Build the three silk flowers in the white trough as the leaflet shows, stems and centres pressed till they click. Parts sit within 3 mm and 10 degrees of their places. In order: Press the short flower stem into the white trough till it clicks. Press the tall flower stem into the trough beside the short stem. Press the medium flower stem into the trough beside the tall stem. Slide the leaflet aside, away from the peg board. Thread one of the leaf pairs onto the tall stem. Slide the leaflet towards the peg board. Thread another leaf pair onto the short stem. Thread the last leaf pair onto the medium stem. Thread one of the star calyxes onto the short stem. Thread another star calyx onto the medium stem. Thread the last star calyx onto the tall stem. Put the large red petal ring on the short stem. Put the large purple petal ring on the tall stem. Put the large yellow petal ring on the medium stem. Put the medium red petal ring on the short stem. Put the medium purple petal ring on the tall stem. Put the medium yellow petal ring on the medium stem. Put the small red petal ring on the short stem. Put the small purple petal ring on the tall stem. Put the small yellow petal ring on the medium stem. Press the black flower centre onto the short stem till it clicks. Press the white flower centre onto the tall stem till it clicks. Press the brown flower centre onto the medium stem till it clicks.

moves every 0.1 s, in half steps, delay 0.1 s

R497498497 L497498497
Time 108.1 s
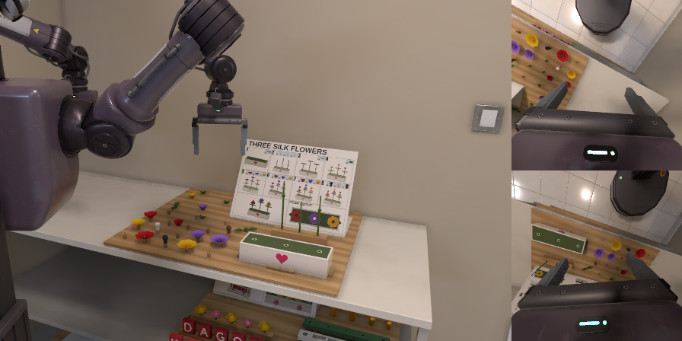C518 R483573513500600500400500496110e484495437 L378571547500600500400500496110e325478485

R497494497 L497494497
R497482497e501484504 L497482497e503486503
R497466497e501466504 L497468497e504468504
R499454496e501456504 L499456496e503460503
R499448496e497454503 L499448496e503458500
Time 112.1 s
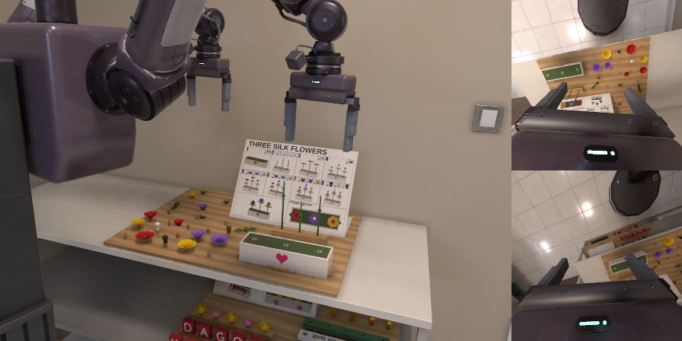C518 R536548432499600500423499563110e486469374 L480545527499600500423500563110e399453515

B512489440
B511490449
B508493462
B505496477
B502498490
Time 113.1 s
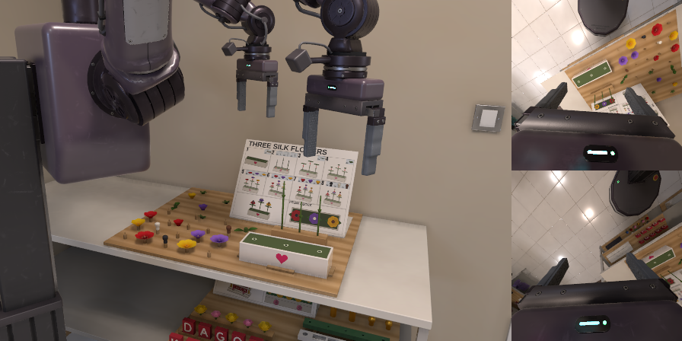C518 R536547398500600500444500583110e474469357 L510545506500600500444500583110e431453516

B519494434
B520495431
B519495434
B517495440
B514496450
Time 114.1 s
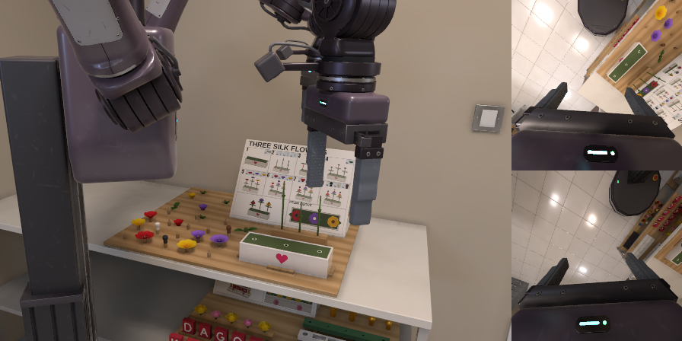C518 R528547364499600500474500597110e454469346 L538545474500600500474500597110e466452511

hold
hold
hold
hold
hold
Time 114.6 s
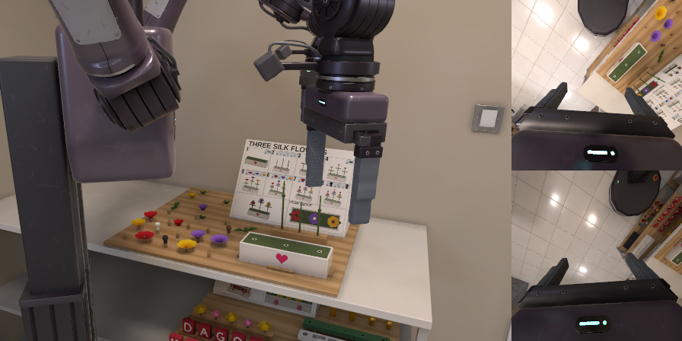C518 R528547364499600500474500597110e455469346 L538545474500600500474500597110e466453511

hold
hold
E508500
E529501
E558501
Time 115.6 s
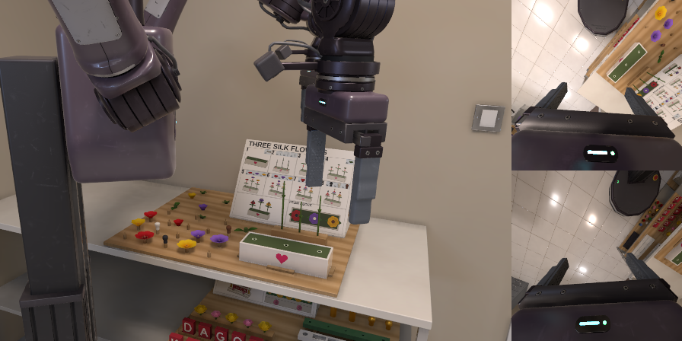C518 R528547364499600500474500597110e455469346 L538545474500600500474500597110e466452511

E639503
E620502
E592502
E558501
hold
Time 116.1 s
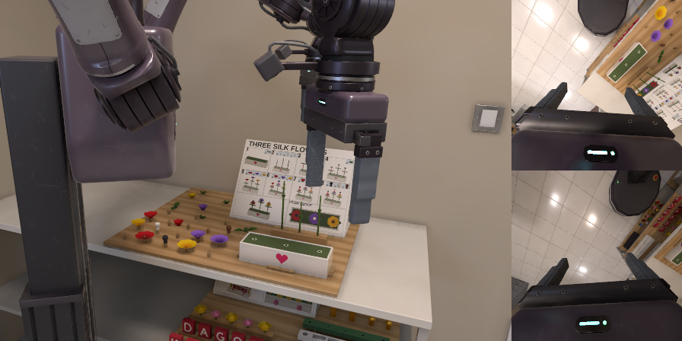C518 R528547364499600500474500597110e455469346 L538545474500600500474500597110e466452511

hold
hold
hold
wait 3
L499500501500498500500
L506500503497490497500
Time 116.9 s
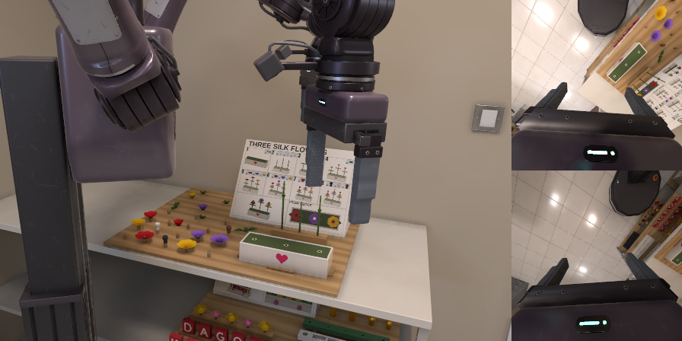C518 R528547364499600500474500597110e455469346 L538545474500600500473500596110e466453511

L520498505493476496500
L533498509489460495500
L547502517486444492500e535524542
L556506529483430495500e542532551
L563510544482418496500e544540558
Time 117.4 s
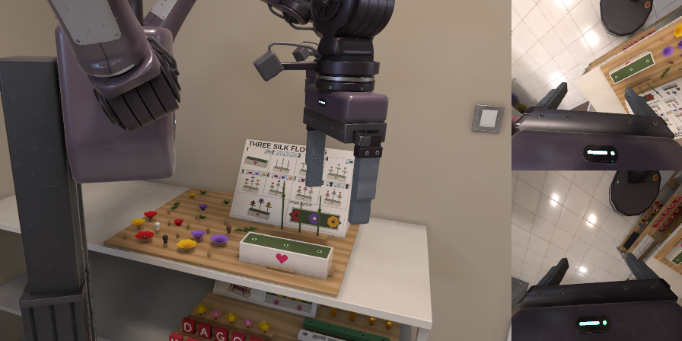C518 R528547364500600500474500597110e455469346 L549546477507599490435512575110e473458521

L566516561480406498500e544548564
L564528581479394502500e542558568
L557542599480388506500e540566568
L546556619485384510500e534572566
L530568634488384516500e528576563
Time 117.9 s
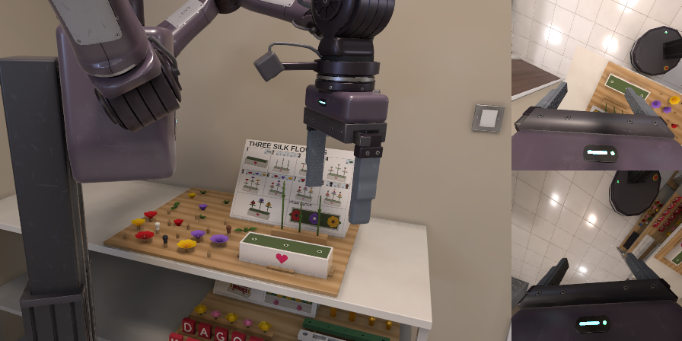C518 R528547364500600500474500597110e454469346 L567556502516598485403513480110e483474540

L509578638492386517500e520576560
L489584639496390518500e513574556
L472584634499400518500e507568548
L460578620502412518500e501560540
L454566600505426518500e502556530
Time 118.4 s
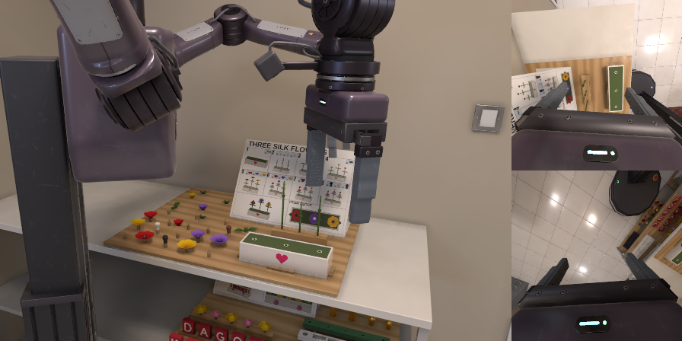C518 R528547364500600500474500597110e454469346 L564579539508600495465498406110e485493556

L456552580506442514500e500544523
L464538557506460511500e499528513
L477522533504476507500e503518503
L489508512
hold
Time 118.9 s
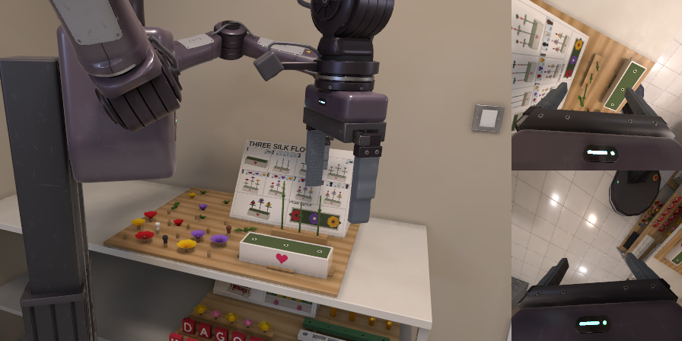C518 R528547364500600500474500597110e454469346 L556588552500600500499500400110e484500560

hold
hold
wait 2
L496498502
L494496500
hold
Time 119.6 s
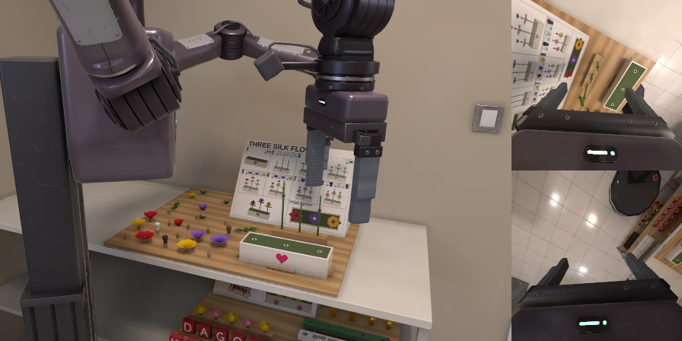C518 R528547364499600500474500597110e454469346 L556588552500600500499500400110e484500560

hold
hold
L496502502500500500460
L494508503500502500460
L487520505500508500460
L480534506500512500460
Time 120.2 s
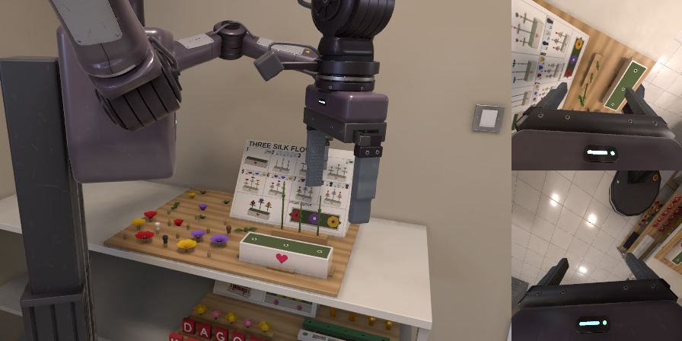C518 R528547364499600500474500597110e454469346 L556589552500600500497500400101e484501561

L475552509499518499460
L469566512499524499460
L468574513500526500463
L466574512500526500500
L469562509500522500500
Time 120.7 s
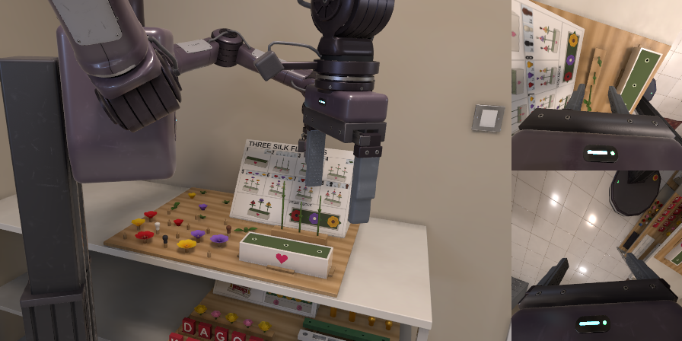C518 R528547364500600500474500597110e454469346 L548607555500600500477500403030e480508566

L477546506499518499500e490530513
L485530505499512499500e495524509
L490516502500506500500e501514501
L496504502
hold
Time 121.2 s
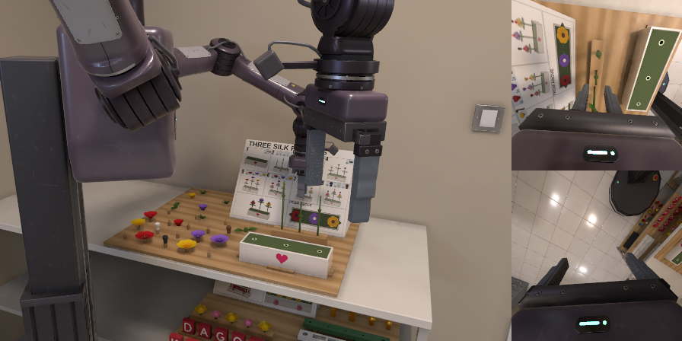C518 R528547364499600500474500597110e454469346 L544616557500600500465500406028e479513568

hold
hold
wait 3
L499514501500500500494
L499528501
L499536501
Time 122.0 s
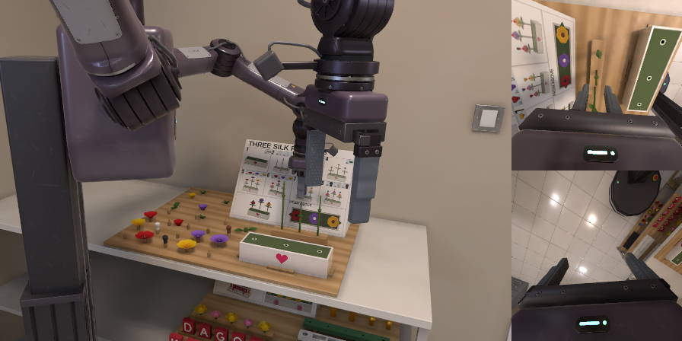C518 R528547364500600500474500597110e454469346 L544619557500600500465500406028e479514568

L496540502
L497540500501500499500
L497538500
L497532500
L499524501
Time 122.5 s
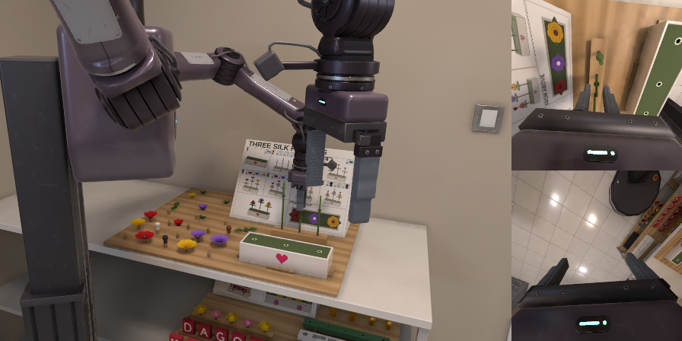C518 R528547364500600500474500597110e454469346 L544630557500600500465500406022e482520566

L497514500
hold
hold
L497498500500500500478
hold
hold
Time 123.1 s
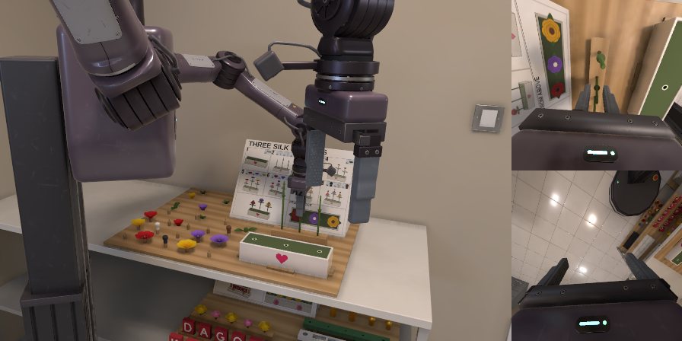C518 R528547364500600500474500597110e454469346 L544632557500600500465500406022e482521566

hold
hold
hold
hold
hold
L497488500
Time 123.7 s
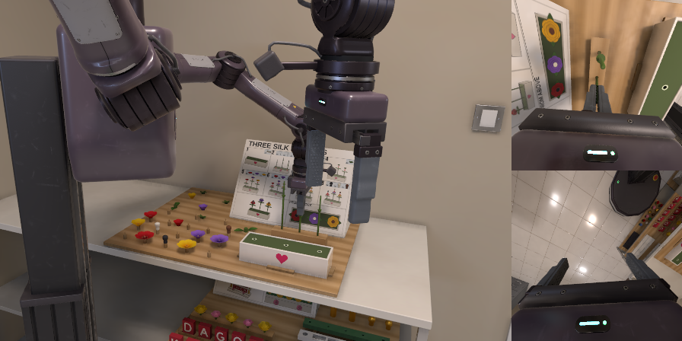C518 R528547364499600500474500597110e454469346 L544632557500600500465500406003e482521566

L497478500
L499470501
L497464500
L497460500
L497462500
